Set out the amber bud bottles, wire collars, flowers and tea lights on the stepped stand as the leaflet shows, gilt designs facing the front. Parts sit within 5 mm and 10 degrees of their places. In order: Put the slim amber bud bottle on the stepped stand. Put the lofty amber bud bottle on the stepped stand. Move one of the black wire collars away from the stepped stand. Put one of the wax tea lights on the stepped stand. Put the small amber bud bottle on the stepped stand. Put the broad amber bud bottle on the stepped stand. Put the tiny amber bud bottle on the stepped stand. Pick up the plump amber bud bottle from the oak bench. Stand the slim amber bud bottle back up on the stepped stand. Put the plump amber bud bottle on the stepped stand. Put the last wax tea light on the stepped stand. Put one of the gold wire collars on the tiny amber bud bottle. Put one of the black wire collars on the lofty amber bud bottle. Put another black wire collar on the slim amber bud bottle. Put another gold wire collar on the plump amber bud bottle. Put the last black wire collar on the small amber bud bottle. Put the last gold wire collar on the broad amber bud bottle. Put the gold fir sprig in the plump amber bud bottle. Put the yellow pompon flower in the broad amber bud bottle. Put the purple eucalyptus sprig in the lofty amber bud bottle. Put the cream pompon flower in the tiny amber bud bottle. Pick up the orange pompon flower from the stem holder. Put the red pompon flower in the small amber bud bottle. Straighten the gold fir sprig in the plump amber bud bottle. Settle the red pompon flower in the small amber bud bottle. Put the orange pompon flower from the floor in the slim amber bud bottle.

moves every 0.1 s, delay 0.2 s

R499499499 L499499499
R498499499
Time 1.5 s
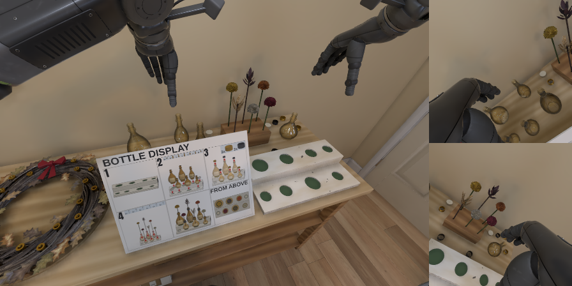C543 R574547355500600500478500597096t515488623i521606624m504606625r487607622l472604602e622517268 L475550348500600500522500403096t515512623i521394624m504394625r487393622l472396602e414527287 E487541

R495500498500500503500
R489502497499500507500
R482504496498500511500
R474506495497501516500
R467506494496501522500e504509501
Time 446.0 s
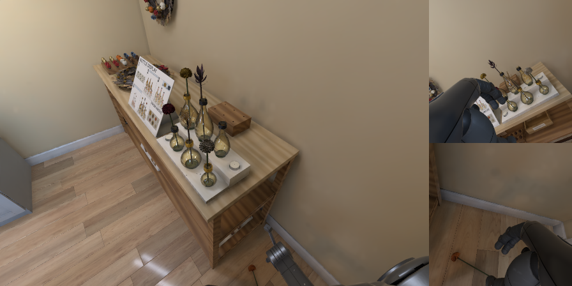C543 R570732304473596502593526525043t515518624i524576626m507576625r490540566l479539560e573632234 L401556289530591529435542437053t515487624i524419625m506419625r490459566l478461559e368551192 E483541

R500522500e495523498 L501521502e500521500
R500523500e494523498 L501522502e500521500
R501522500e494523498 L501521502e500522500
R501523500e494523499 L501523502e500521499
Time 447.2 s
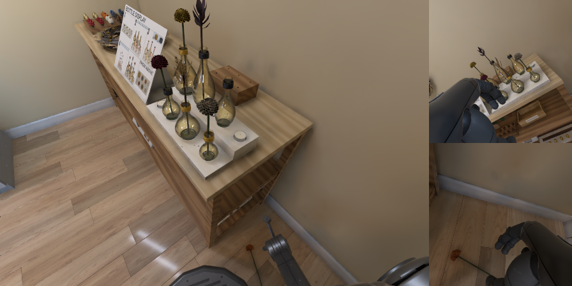C549 R574728290473596501593526525043t515518624i524576626m507576625r490540566l479539560e570629219 L405552276530591529435542437053t515487624i524419625m506419625r490459566l478461559e372546179 E483541

R500521501e492522499 L501520501e502518499
R500520501e491523499 L501520501e502519499
R500520501e490523498 L501520501e502520499
R500519501e489523498 L501519500e502521500
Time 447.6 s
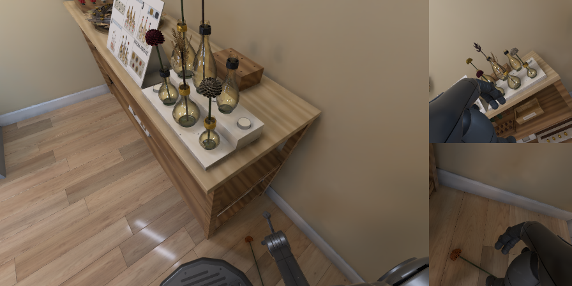C552 R576726284473596501593526524043t515518624i524576626m507576625r490540566l479539560e569627213 L407549270530591529434542437053t515487624i524419625m506419625r490459566l478461559e374542173 E483541

R499517502e489522497 L501516500e502521501
R500511503e489519497 L501510500e502518501
R500506502501500500500e488512498 L501505500500500500500e501511500
R500502502e490504499 L501500499e501505499
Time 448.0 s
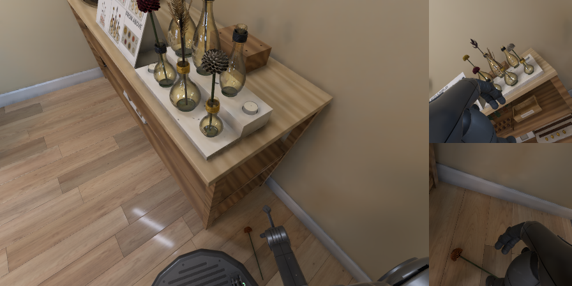C555 R578720277473596501594526524043t515518624i524576626m507576625r490540566l479539560e567623204 L410544263530591529434542437053t515487624i524419625m506419625r490459566l478461559e377538166 E483541

hold
hold
hold
L501501502500500500500
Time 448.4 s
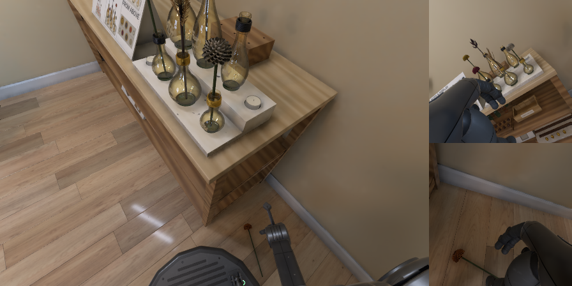C556 R579718277473596502594526524043t515518624i524576626m507576625r490540566l479539560e564624202 L410542261530591529434542437053t515487624i524419625m506419625r490459566l478461559e378538164 E483541

hold
R501504498e508502500 L501504502
R501511497499500500500e521507500 L500511503499500500500e500511502
R502520496e530514502 L500520503e500521504
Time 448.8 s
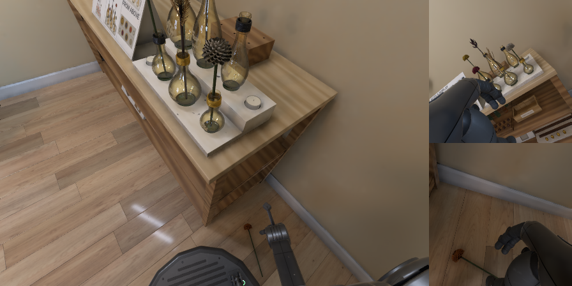C556 R579719276473596502594526524043t515518624i524576626m507576625r490540566l479539560e564624202 L410542262530591529434542437053t515487624i524419625m506419625r490459566l478461559e378538164 E483541

R501527498499500500500e532518506 L500527504e502526503
R501529498e530519509 L500530503499500500500e503526501
R501526499e525518508 L500526502e503526502
R500522500e521518507 L501522501e502527502
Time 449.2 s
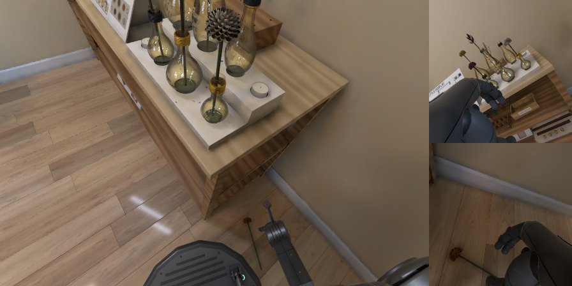C559 R581717268474596501594525523043t515518624i524576626m507576625r490540566l479539560e575618197 L412541257531591528434541437053t515487624i524419625m506419625r490459566l478461559e379534160 E483541

R500522500e516519506 L501521500e502528503
R500521501e509520504 L501520500e502529503
R500520501e504521502 L501519499e502531504
R499517503e503521500 L501516498e501533505
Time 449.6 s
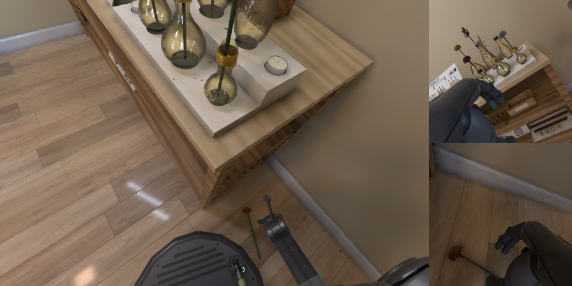C563 R584712259474596501594526522043t515518624i524576626m507576625r490540566l479539560e586611191 L414536249531591527433541438053t515487624i524419625m506419625r490459566l478461559e382531153 E483541

R499513504e504519499 L501511497501500500500e500534507
R499505505501500501500e503511499 L502502497e499523506
L502497498501501500500e498509503
R501499501501500500500 Le499500500
